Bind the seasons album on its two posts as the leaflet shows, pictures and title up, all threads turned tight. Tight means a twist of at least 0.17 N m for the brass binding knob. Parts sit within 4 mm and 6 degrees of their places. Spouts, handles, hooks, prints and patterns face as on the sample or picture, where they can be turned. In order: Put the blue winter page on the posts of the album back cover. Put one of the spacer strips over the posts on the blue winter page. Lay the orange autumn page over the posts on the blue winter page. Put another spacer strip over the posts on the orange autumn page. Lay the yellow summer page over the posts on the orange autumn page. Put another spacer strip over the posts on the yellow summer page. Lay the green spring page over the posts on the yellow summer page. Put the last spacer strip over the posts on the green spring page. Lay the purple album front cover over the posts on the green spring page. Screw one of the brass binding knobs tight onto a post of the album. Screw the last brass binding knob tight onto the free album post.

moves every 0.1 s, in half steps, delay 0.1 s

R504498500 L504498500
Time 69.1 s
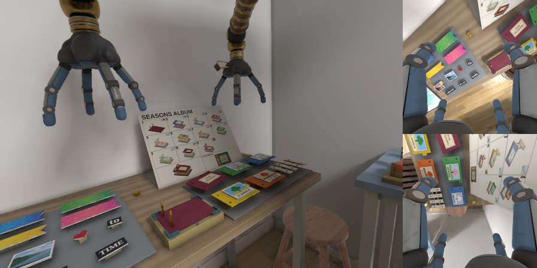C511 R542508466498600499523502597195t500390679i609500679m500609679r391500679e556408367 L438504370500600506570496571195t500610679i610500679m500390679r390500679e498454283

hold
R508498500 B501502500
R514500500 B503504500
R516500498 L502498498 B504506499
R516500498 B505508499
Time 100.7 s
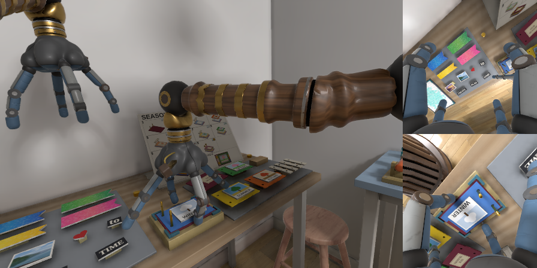C511 R485571362498600498442500582099t500441679i646500658m500559679r356500659e578505313 L416504371500600506571496570195t500610679i610500679m500390679r390500679e444479278

Re513536540
Re511534542
Re509530542
Re509528542
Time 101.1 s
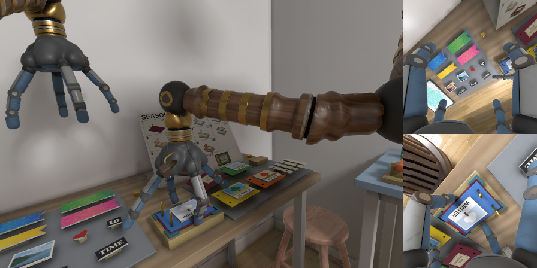C511 R485571362498600499442500582099t500441679i646500658m500559679r356500659e582513322 L416504371500600506571496570195t500610679i610500679m500390679r390500679e444479278

Re507526542
Re507524542
Re505520540
R502498500e505518540
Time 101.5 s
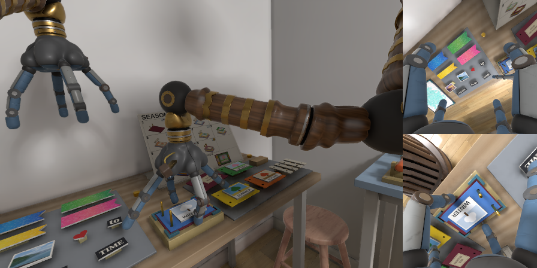C511 R485571362498600498442500581099t500441679i646500658m500559679r356500659e584519331 L416504371500600506571496570195t500610679i610500679m500390679r390500679e444479277

Re503516540
Re503516538
Re501514536
Re501512536
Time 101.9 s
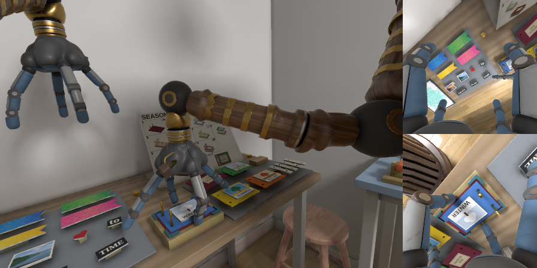C511 R485571362498600498442500581099t500441679i646500658m500559679r356500659e586523339 L416504371500600506571496570195t500610679i610500679m500390679r390500679e444479277

Re501510536
Re501508534
R502494500e499504526
R502488500
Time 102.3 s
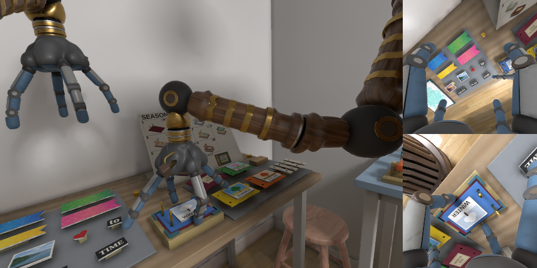C511 R485570362498600498442500581099t500441679i646500658m500559679r356500659e587525346 L416504371500600506571496570195t500610679i610500679m500390679r390500679e444479277

R508478502500500502500
R516466508500500506500
R533466519502500512500
R555472532505500518500
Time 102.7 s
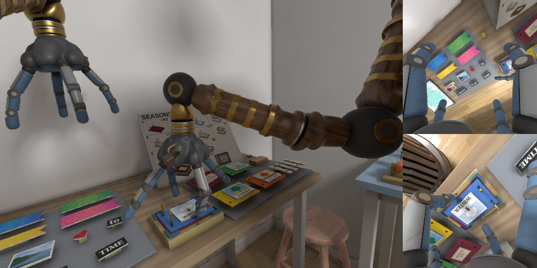C511 R488564364493600499442497582099t500441679i646500658m500559679r356500659e591528348 L416504371500600506571496570195t500610679i610500679m500390679r390500679e444479277

R571480542505500524500
R577488546505500526500
R577492546505500526500
R575492546505498524500
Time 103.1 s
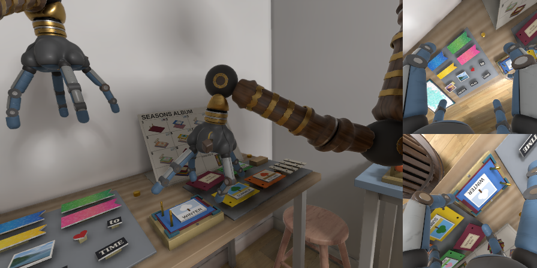C511 R503561374473596503444482581099t500441679i646500658m500559679r356500659e615538361 L417504371500600506571496570195t500610679i610500679m500390679r390500679e444479277

R575494546505498520500
R579496548504500516500
R585496552504502510500
R590496556506500504500e596492567
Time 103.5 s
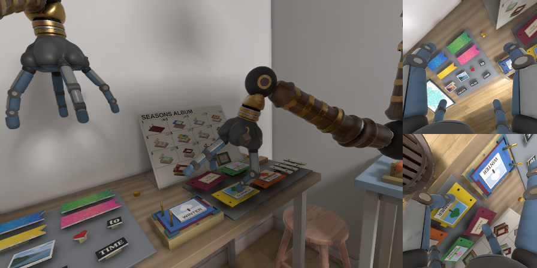C511 R520559385462592506447473580099t500441679i646500658m500559679r356500659e641540377 L416504371500600506571496570195t500610679i610500679m500390679r390500679e444479277

R590498556506500500500
R588500556506500494500
R588502556504500488500e557486530
R586504556499500482500e539490521
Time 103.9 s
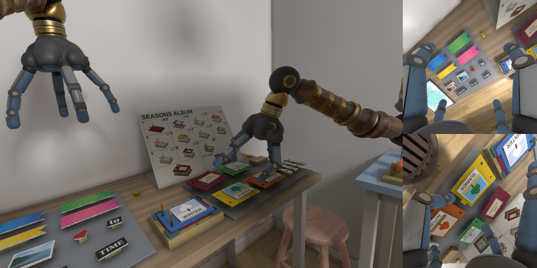C511 R539559398465593510446471579099t500441679i646500658m500559679r356500659e659536389 L417504371500600506571496570195t500610679i610500679m500390679r390500679e444479277

R586504558495500476500e518494507
R586506558491500470500e500500498
R586506558489500468500e486504494
R571508544491500472500e490498516
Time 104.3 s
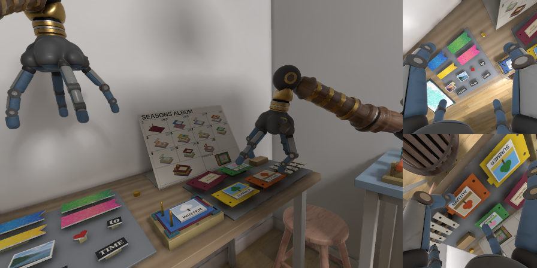C511 R558561411484599504441487580099t500441679i646500658m500559679r356500659e663535391 L416504371500600506571496570195t500610679i610500679m500390679r390500679e444479277

R549506529495500480500e503486552
R533506521498500486500e510480568
R529506519496500488500e514476566
R526504517496500490500e512478556
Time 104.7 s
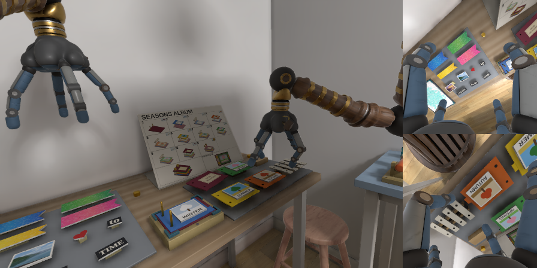C511 R567562417496600501440497580099t500441679i646500658m500559679r356500659e666531404 L417504371500600506571496570195t500610679i610500679m500390679r390500679e444479277

R522504515498500492500e509484538
R516506510e505492520
R508502504500502498500e500496508
R504500500
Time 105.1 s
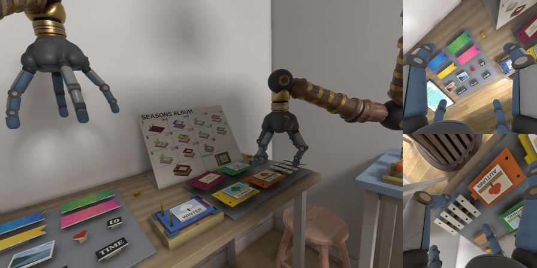C511 R570563419500600500440500580099t500441679i646500658m500559679r356500659e668528409 L417504371500600506571496570195t500610679i610500679m500390679r390500679e444479277

hold
hold
hold
R504506498t500502500m500498500r498500498
R504514498i498500502r500500499
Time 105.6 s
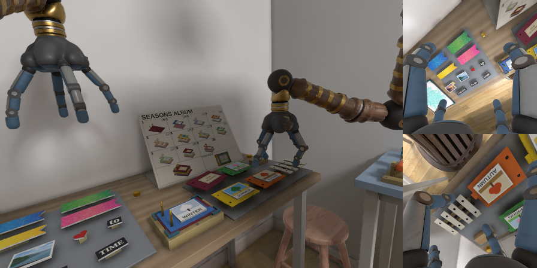C511 R570563419500600500440500580099t500441679i646500658m500559679r356500659e668528409 L416504371500600506571496570195t500610679i610500679m500390679r390500679e444479277

R504522498i500500501m500498500r498500498
R502528498i501500500r495500496
R502528498r497500497
R504524498t500503500m500497500r497500497
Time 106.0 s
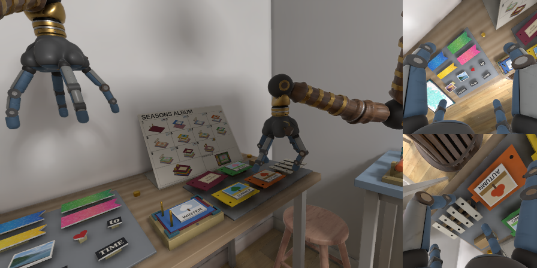C511 R571569419500600500440500580095t500442679i645500658m500557679r356500659e670528409 L417504371500600506571496570195t500610679i610500679m500390679r390500679e444479277

R502516498t500505500m500495500
R502510500t500505500m500495500
Rt500502499i499500501m500498499
Rt500502499i497500502m500498499r502500502
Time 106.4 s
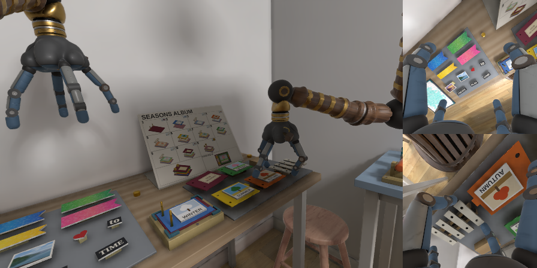C511 R571572418500600500440500580086t500447679i646500657m500553679r355500658e671527409 L416504371500600506571496570195t500610679i610500679m500390679r390500679e444479277

Ri496500503m500498500r503500503
Ri497500503r504500503
Ri498500502r502500502
Rt500501500r501500501
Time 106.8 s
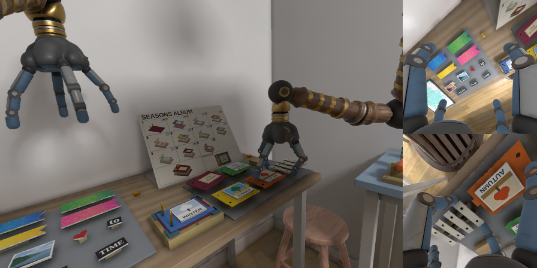C511 R571572418500600500440500580086t500448678i643500660m500553679r358500661e671527409 L416504371500600506571496570195t500610679i610500679m500390679r390500679e444479277

Rm500498499r501500501
R502494500r500500499
R502488500r499500499e494500506
R502474498r501500500e490500506
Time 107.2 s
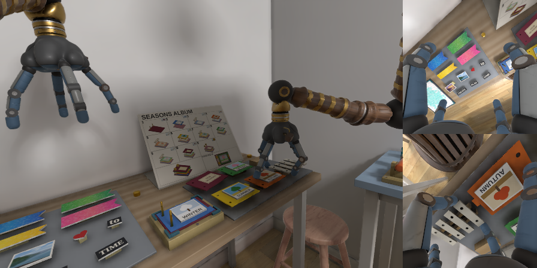C511 R571571419500600500440500580085t500447679i641500662m500552679r358500661e671527409 L416504371500600506571496570195t500610679i610500679m500390679r390500679e444479277

R502462498e486504502
R504464500
R504474500
hold
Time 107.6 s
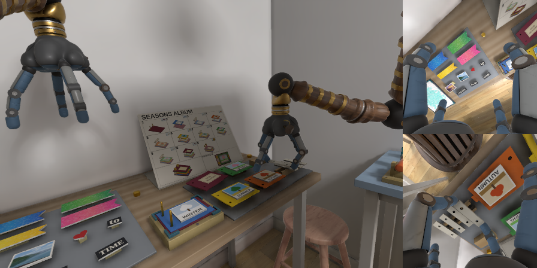C511 R571564419500600500440500580085t500447679i641500662m500552678r360500662e669528409 L416504371500600506571496570195t500610679i610500679m500390679r390500679e444479277

R502498500
hold
hold
hold
R492496492500500504500
